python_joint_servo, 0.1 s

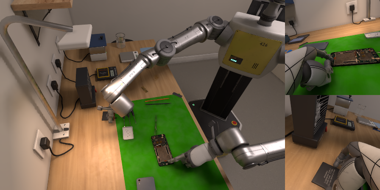R joints 82 40 -97 20 -101 97 -35, 747 -493 6, 22 -23 -95, -80 -60 -4, 31, tips 14 17 124, 17 82 124, 7 48 70, -11 45 63. L joints 71 29 -67 63 -102 36 -151, 745 -79 -1, -4 -40 -92, -91 39 -13, 0, tips 27 -86 102, 31 -118 131, 6 -43 71, -11 -41 63. Torso joints 593. Camera 1126 -78 746, -59 -34 -73, -53 85 3
right.servo_j([1.429, 0.694, -1.686, 0.354, -1.762, 1.690, -0.608])
right.gripper.move(0.031)
right.move_thumb(0.014, 0.017, 0.124)
right.move_index(0.017, 0.082, 0.124)
right.move_middle(0.007, 0.048, 0.070)
right.move_ring(-0.011, 0.045, 0.063)
left.servo_j([1.241, 0.514, -1.170, 1.106, -1.785, 0.630, -2.641])
left.gripper.move(0.000)
left.move_thumb(0.027, -0.086, 0.102)
left.move_index(0.031, -0.118, 0.131)
left.move_middle(0.006, -0.043, 0.071)
left.move_ring(-0.011, -0.041, 0.063)
torso.move(0.593)

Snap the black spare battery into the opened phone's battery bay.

right.servo_j([1.436, 0.697, -1.687, 0.356, -1.762, 1.697, -0.611])
right.gripper.move(0.016)
right.move_thumb(0.015, 0.035, 0.120)
right.move_index(0.018, 0.066, 0.119)
right.move_middle(0.007, 0.049, 0.068)
right.move_ring(-0.011, 0.046, 0.061)
left.servo_j([1.243, 0.502, -1.175, 1.084, -1.770, 0.654, -2.651])
left.move_thumb(0.027, -0.085, 0.102)
left.move_index(0.027, -0.110, 0.134)
left.move_middle(0.005, -0.043, 0.070)
